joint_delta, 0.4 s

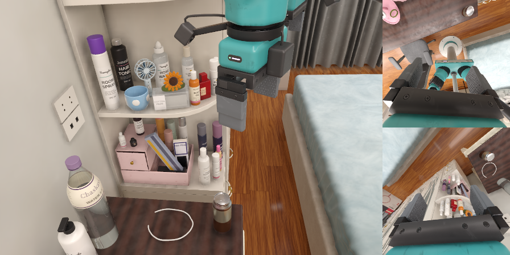R joints -15 14 77 -22 96 25, 539 -326 1320, -3 -5 -100, 19 98 -5, 94. L joints -37 21 73 -16 98 24, 523 86 1351, 0 0 -100, -21 -98 0, 94. Camera 435 445 1575, 38 -71 -59, -90 -42 -7

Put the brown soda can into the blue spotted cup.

R454538622349512490500
